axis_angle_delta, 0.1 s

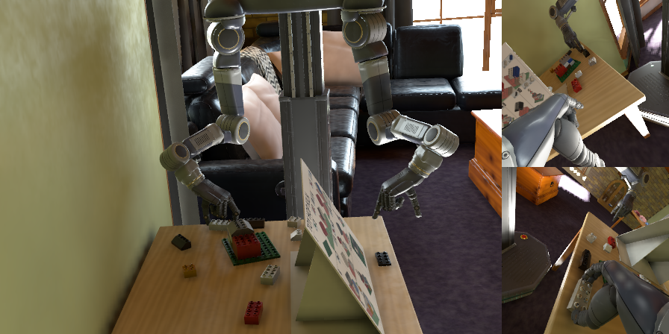R 341 -213 22, 0 0 -100, 6 100 0, 58, tips 15 11 125, 24 84 125, 6 84 125, -10 40 63, -21 39 57. L 379 293 65, 0 0 -100, -15 99 0, 71, tips 15 12 123, 15 -104 124, 6 -43 74, -10 -40 66, -21 -39 60. Base. Camera 2018 254 777, -93 -20 -32, -18 98 -8

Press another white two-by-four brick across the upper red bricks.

right position: 0.2 0.1 0.8; gripper: 4.3; thumb: 0.3 3.4 -0.8; index: -0.1 -2.0 -0.3; middle: 0.0 -1.8 -0.4; ring: 0.0 0.0 -0.2; little: 0.1 0.1 -0.2
left gripper: 7.1; thumb: 0.0 0.0 0.0; index: 0.0 -0.1 0.0; middle: 0.0 0.0 0.0; ring: 0.0 0.0 0.0; little: 0.0 0.0 0.0
base: 0.0 0.0 0.0
